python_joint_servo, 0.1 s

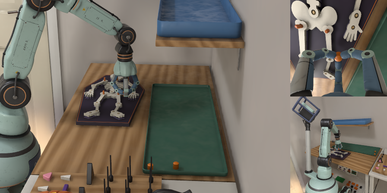R joints -20 0 112 -6 55 44, 392 129 54, 0 0 -100, 93 -36 0, 13, tips 0 -15 132, 13 7 132, -12 6 132. Torso joints 28. Base. Camera 566 -1541 745, -5 92 -38, 100 6 1
arm.servo_j([-0.354, 0.000, 1.955, -0.103, 0.957, 0.769])
arm.gripper.move(0.013)
arm.move_thumb(0.000, -0.015, 0.132)
arm.move_index(0.013, 0.007, 0.132)
arm.move_middle(-0.012, 0.006, 0.132)
torso.move(0.028)
base.move(0.000, 0.000, 0.000)

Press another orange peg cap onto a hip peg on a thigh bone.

arm.servo_j([-0.469, -0.013, 1.953, -0.117, 0.987, 0.879])
arm.gripper.move(0.000)
arm.move_thumb(0.000, -0.010, 0.128)
arm.move_index(0.005, 0.003, 0.127)
arm.move_middle(-0.004, 0.002, 0.127)
